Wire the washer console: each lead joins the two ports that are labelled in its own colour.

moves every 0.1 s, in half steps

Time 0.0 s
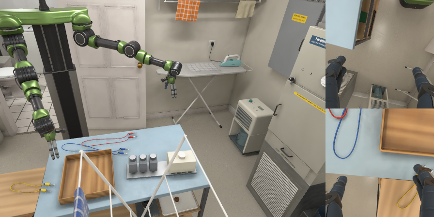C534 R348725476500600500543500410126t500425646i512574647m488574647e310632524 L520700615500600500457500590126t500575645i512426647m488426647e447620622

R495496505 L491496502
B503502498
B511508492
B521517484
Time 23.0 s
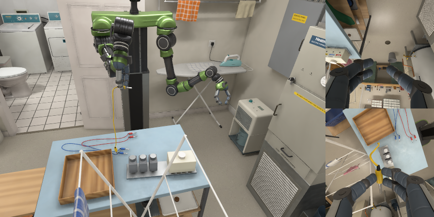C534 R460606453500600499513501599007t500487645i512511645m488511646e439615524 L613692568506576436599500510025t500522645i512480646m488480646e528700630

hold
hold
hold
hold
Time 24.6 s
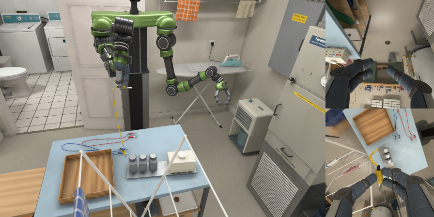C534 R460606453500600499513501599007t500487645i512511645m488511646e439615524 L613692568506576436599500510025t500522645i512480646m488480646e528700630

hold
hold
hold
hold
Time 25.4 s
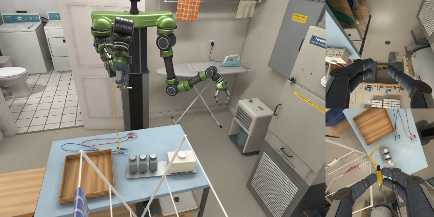C534 R460606453500600499513501599007t500487645i512511645m488511646e439615524 L613692568506576436599500510025t500522645i512480646m488480646e528700630

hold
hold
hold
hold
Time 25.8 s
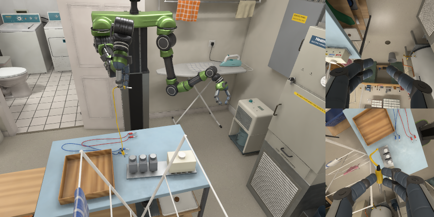C534 R460606453500600499513501599007t500487645i512511645m488511646e439615524 L613692568506576436599500510025t500522645i512480646m488480646e528700630

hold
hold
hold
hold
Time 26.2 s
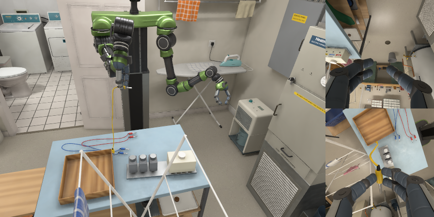C534 R460606453500600499513501599007t500487645i512511645m488511646e439615524 L613692568506576436599500510025t500522645i512480646m488480646e528700630

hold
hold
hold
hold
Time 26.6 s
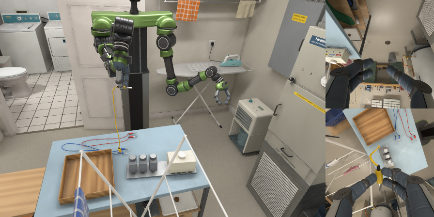C534 R460606453500600499513501599007t500487645i512511645m488511646e439615524 L613692568506576436599500510025t500522645i512480646m488480646e528700630

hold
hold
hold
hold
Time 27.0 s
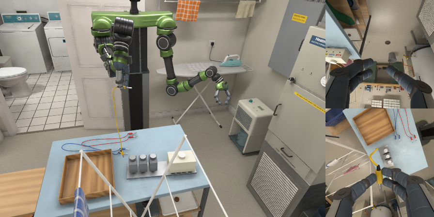C534 R460606453500600499513501599007t500487645i512511645m488511646e439615524 L613692568506576436599500510025t500522645i512480646m488480646e528700630

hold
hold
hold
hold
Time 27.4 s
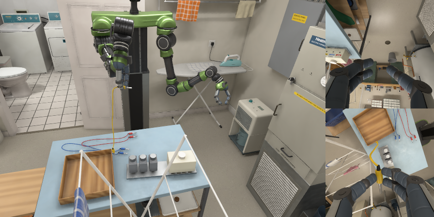C534 R460606453500600499513501599007t500487645i512511645m488511646e439615524 L613692568506576436599500510025t500522645i512480646m488480646e528700630

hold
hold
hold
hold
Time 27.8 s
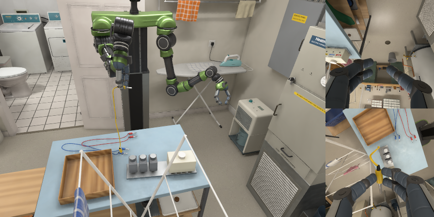C534 R460606453500600499513501599007t500487645i512511645m488511646e439615524 L613692568506576436599500510025t500522645i512480646m488480646e528700630

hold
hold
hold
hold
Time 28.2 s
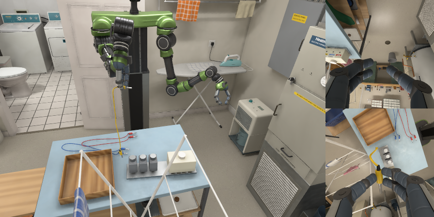C534 R460606453500600499513501599007t500487645i512511645m488511646e439615524 L613692568506576436599500510025t500522645i512480646m488480646e528700630

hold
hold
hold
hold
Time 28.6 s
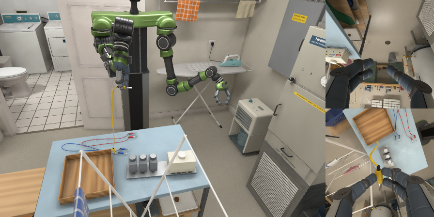C534 R460606453500600499513501599007t500487645i512511645m488511646e439615524 L613692568506576436599500510025t500522645i512480646m488480646e528700630

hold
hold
Rt500517493i500487495m500485493
hold
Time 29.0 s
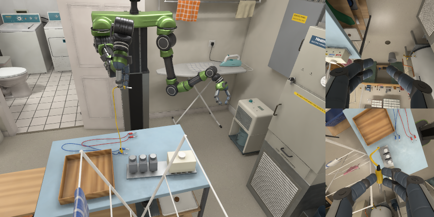C534 R460606453500600499513501599007t500487645i512512646m488511646e439615524 L613692568506576436599500510025t500522645i512480646m488480646e528700630

hold
hold
hold
hold
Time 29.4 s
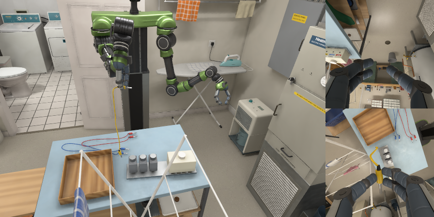C534 R460606453500600499513501599007t500487645i512512646m488511646e439615524 L613692568506576436599500510025t500522645i512480646m488480646e528700630

hold
hold
hold
hold
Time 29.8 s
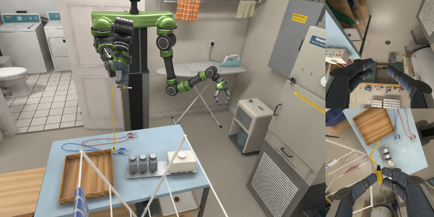C534 R460606453500600499513501599007t500487645i512512646m488511646e439615524 L613692568506576436599500510025t500522645i512480646m488480646e528700630

hold
hold
hold
hold
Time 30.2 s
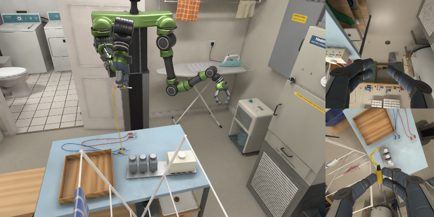C534 R460606453500600499513501599007t500487645i512512646m488511646e439615524 L613692568506576436599500510025t500522645i512480646m488480646e528700630

hold
hold
hold
hold
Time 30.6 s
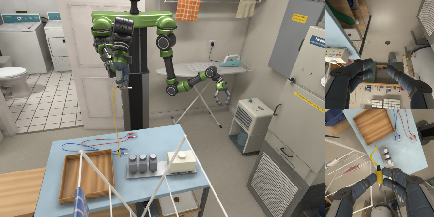C534 R460606453500600499513501599007t500487645i512512646m488511646e439615524 L613692568506576436599500510025t500522645i512480646m488480646e528700630

hold
hold
R502502513496500499500
R509506526490502498500
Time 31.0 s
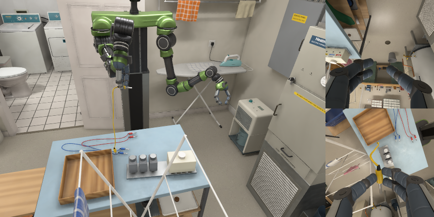C534 R460606454500600499513501599007t500487645i512512646m488511646e439615524 L613692568506576436599500510025t500522645i512480646m488480646e528700630

R521512551480502496500
R533518573472504495500
R544526598465506493500
R553532616463508491500
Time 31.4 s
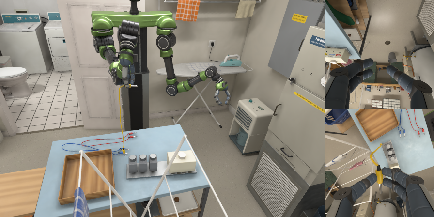C534 R466609465503598483515517597007t500487645i512512646m488511646e445629529 L613692568506576436599500510025t500522645i512480646m488480646e528700630

R560536625465508489500
R562538626470508488500
R566546614478510486500
R568554601487510485500
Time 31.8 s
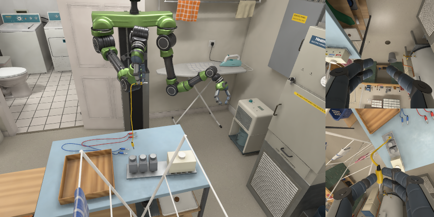C534 R477615484509594466522532592007t500487645i512512646m488511646e455647542 L613692568506576436599500510025t500522645i512480646m488480646e528700630

R576568582497510485500
R581578566505510485500 L496498499
R586588553510510481500 L489500492500502500500
R589592547512510480500 L477502481502506502500
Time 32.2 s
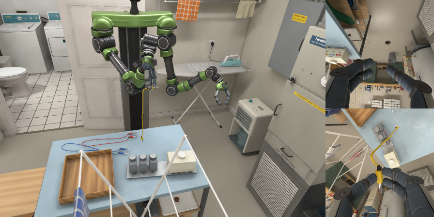C534 R491628494515593467530528591007t500487645i512512646m488511646e459657554 L612692567506576436600500510025t500522645i512480646m488480646e528700630

R588592549510508478500 L458508464505510505500
R585588557510508478500 L438512443507516507500
R576580571507506475500 L419516423509520508500
R567570588505506472500 L403518410510524510500
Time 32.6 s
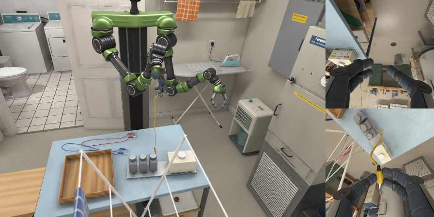C534 R505642503526592471537519591007t500487645i512512646m488511646e460666564 L603695558498579439600504501025t500522645i512480646m488480646e526700628

R553560604502504470500 L396520403512526510500
R543554616502504470500 L393522400512526510500
R532556620502502468500 L393522398512528510500
R524564621506504469500 L393524398512528510500
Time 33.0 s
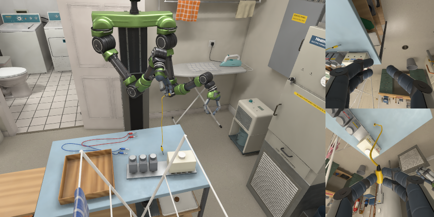C534 R513652521541586470541512590007t500487645i512512646m488511646e458676576 L586699541485583446599510487025t500522645i512480646m488480646e525700624

R513578612510504469500 L393522398514528511500
R505590601516506470500 L393522398515526509500
R492604586521510474500 L393522398515526507500
R480612572527512475500 L392524396515526507500
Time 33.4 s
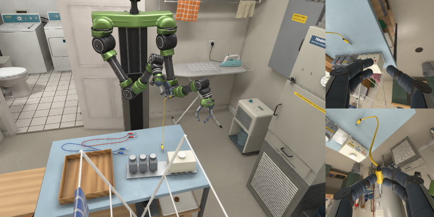C534 R514666537553581475546497589007t500487645i512512646m488511646e447688589 L569703525473586456595516474025t500522645i512480646m488480646e525698616

R465618556531516477500 L392524396515528507500
R451618544532518482500 L391522398515528507500
R438618527533522486500 L391522398515528507500
R428616513535524488500 L393522398515526505500
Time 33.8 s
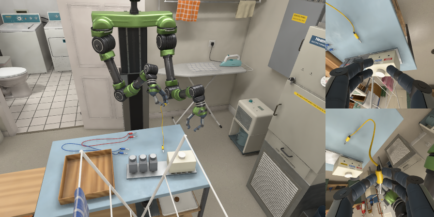C534 R507686544559579483554477581007t500487645i512512646m488511646e431697596 L551707508464588469589523461025t500522645i512480646m488480646e525695604

R423614496536526493500i500486493 L393522398515526505500
R422610481537528497500 L393522398515526505500
R426608463536530501500 L391522398516526503500
R430606450536532503500 L393524398516526503500
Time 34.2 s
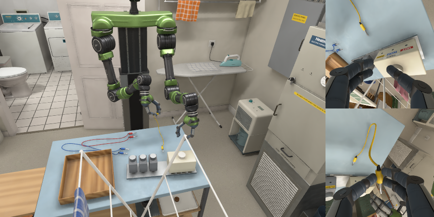C534 R495704541559580490564460566007t500487645i512511645m488511646e417701600 L534711492458589483582529451025t500522645i512480646m488480646e523688590

R439604435536532505500 L398528403514524503500
R449600425535532507500 L409532413512522502500
R464596412535532509500 L427536433510518502500
R478592404535532509500 L448538453506512499500
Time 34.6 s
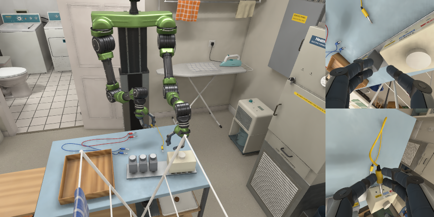C534 R487720528555583497576452544007t500487645i512511645m488511646e415701597 L520717478456590495575534444025t500522645i512480646m488480646e519679576

R489588396535534511500 L470534474
R496582391532532512500 L486526489500504500500
R503574391530530512500 L494516499
R506566393526526511500
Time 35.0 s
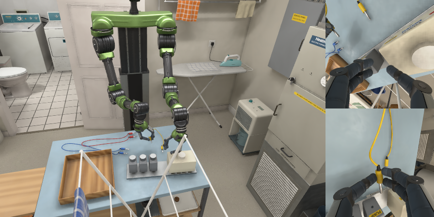C534 R487733513551586503583450523007t500487645i512511645m488511646e423696583 L517721476456590497574534442025t500522645i512480646m488480646e518676573

R508554406519520508500
R507542422511514506500
R504530446506508503500
R502518466
